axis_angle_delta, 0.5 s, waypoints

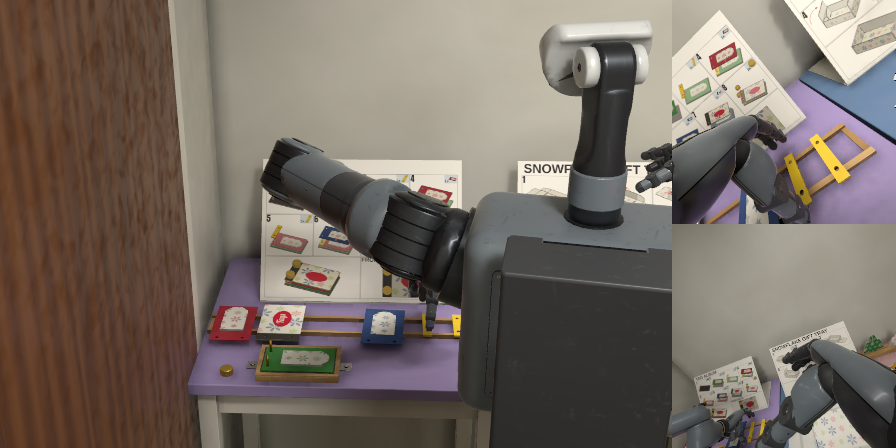R 490 -92 1213, 12 85 -50, 99 -15 -1, 96, tips 17 -13 122, 29 106 123, 6 107 125, -18 107 121. L 608 271 849, 3 1 -100, -98 -19 -3, 89, tips 17 6 123, 28 -100 125, 6 -99 125, -13 -40 67. Base. Camera -1015 39 1787, 88 23 -42, 25 -97 -1

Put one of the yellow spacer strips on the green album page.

right position: 0.0 -0.1 0.0; rotation: 0.99 0.04 0.15 0.1
left position: -0.2 0.3 -3.0; rotation: -0.75 0.66 0.01 1.1; gripper: 8.9; thumb: -0.1 -0.1 0.0; index: 0.0 0.1 0.0; middle: 0.0 0.0 0.0; ring: 0.0 0.0 0.0
base: 0.0 0.0 0.0
